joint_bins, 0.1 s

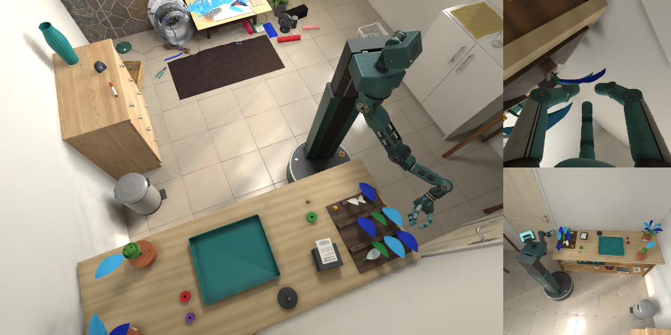R joints -41 48 47 -48 -100 63, 647 190 97, 77 -63 -10, 30 22 93, 28, tips 0 -23 153, 20 11 153, -19 11 152. Torso joints 556. Base. Camera 831 -664 1478, -40 4 -92, 13 99 -1

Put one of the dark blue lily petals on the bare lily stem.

130 129 126 128 130 127 49 128 128 128 128 128 128 128 128 128 128 128 128 128
